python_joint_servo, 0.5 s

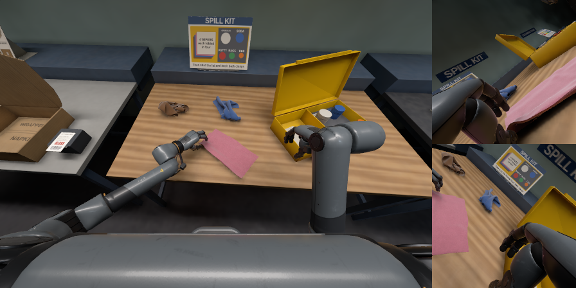R joints -8 12 4 143 17 -98 1, 425 -292 203, -1 0 -100, 99 12 -1, 52, tips 17 12 124, 27 81 125, 6 81 125, -13 40 67. L joints 10 41 -48 97 13 -3 24, 562 75 42, 42 -38 -82, -60 56 -57, 35, tips 17 -21 124, 26 -73 125, 6 -73 125, -13 -40 67. Torso joints 716. Base. Head 0 55. Camera 122 0 660, 57 0 -82, 0 -100 0
right.servo_j([-0.139, 0.216, 0.076, 2.501, 0.305, -1.717, 0.019])
right.gripper.move(0.052)
right.move_thumb(0.017, 0.012, 0.124)
right.move_index(0.027, 0.081, 0.125)
right.move_middle(0.006, 0.081, 0.125)
right.move_ring(-0.013, 0.040, 0.067)
left.servo_j([0.182, 0.723, -0.832, 1.695, 0.226, -0.049, 0.411])
left.gripper.move(0.035)
left.move_thumb(0.017, -0.021, 0.124)
left.move_index(0.026, -0.073, 0.125)
left.move_middle(0.006, -0.073, 0.125)
left.move_ring(-0.013, -0.040, 0.067)
torso.move(0.716)
base.move(0.000, 0.000, 0.000)
head.move(0.001, 0.961)

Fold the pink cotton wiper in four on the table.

right.servo_j([-0.138, 0.217, 0.076, 2.500, 0.306, -1.717, 0.019])
right.move_thumb(0.017, 0.012, 0.123)
right.move_index(0.027, 0.080, 0.125)
right.move_middle(0.006, 0.080, 0.125)
right.move_ring(-0.013, 0.041, 0.067)
left.servo_j([0.204, 0.676, -0.845, 1.627, 0.227, -0.030, 0.394])
